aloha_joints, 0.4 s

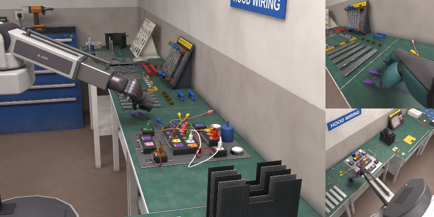R joints 17 69 113 56 -71 -46, 626 12 47, -26 60 -76, 92 39 0, 11, tips 15 26 122, 15 69 123, 6 36 87, -9 32 78, -18 32 70. Torso joints 698. Base. Camera 452 -1829 678, 15 93 -33, 99 -15 0
[0.298, 1.211, 0.113, 0.982, -1.238, -0.811, 0.12, 0.015, 0.026, 0.122, 0.015, 0.069, 0.123, 0.006, 0.036, 0.087, -0.009, 0.032, 0.078, -0.018, 0.032, 0.070, 0.698, 0.000, 0.000, 0.000]

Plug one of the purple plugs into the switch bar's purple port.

[0.251, 1.175, 0.122, 1.000, -1.189, -0.823, 0.03, 0.015, 0.027, 0.121, 0.015, 0.068, 0.123, 0.006, 0.037, 0.087, -0.009, 0.032, 0.077, -0.018, 0.033, 0.070, 0.698, 0.000, 0.000, 0.000]
